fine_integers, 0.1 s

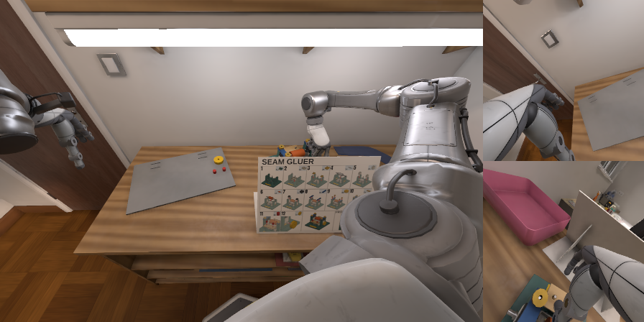R 448 -619 141, 12 -9 -99, -97 21 -14, 33, tips 14 17 125, 17 86 126, 7 47 72, -11 45 65. L 634 150 361, 0 0 -100, -100 0 0, 104, tips 9 10 133, 25 -112 135, 6 -113 135, -11 -113 131. Base. Head -30 44. Camera 126 -43 653, 62 -36 -70, -50 -86 0
44805,-61906,14073,-19341,24145,-2225,3350,1387,1657,12467,1707,8565,12597,666,4688,7243,-1128,4487,6458,63438,15004,36126,22216,-22197,-48,10370,876,998,13307,2488,-11245,13485,649,-11259,13531,-1132,-11317,13131,0,0,0,-5260,7728

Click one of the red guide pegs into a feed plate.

44909,-60006,16845,-20278,23183,-2116,3288,1375,1678,12466,1662,8463,12599,666,4688,7943,-1128,4387,6958,63443,15000,36130,22217,-22197,-29,10370,876,997,13307,2488,-11245,13485,649,-11259,13531,-1132,-11317,13131,-8,0,-3,-5268,7726
